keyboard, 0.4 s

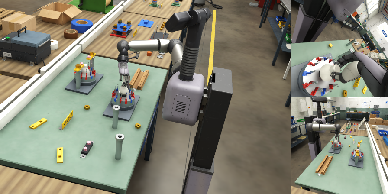R -21 847 1556, 0 100 0, 14 0 -99, 20, tips 13 23 104, 20 56 105, 5 54 105, -9 36 47. Base. Camera 1000, 6 51 86, 99 -11 0

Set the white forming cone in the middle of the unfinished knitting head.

> a1 f2 s1 x15
